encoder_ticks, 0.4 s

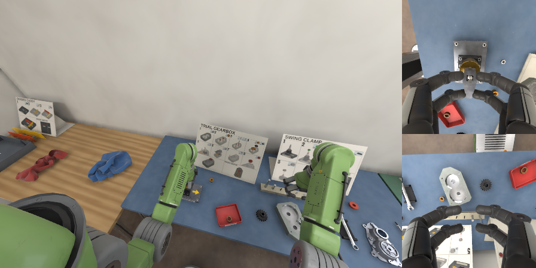R joints 15 -14 84 47 111 158 6, 486 -307 230, 0 0 -100, 0 100 0, 22, tips 18 -19 131, 18 19 130, -18 19 130, -18 -19 131. L joints -3 -11 52 69 124 142 -52, 483 179 113, -1 0 -100, 100 1 -1, 17, tips 18 18 130, 18 -16 130, -18 -12 131, -18 13 131. Torso joints 830. Base. Camera 114 21 833, 72 18 -67, 24 -97 0
2220,1886,3004,2579,3312,3847,2116,22,18,-19,131,18,19,130,-18,19,130,-18,-19,131,2016,1920,2636,2837,3462,3665,1455,17,18,18,130,18,-16,130,-18,-12,131,-18,13,131,830,0,0,2048

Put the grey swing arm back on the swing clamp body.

2220,1887,3003,2579,3313,3847,2117,22,18,-20,131,18,19,130,-18,19,130,-18,-19,130,2016,1922,2627,2840,3469,3656,1462,21,18,19,130,18,-17,130,-18,-13,131,-18,14,131,830,0,0,2048
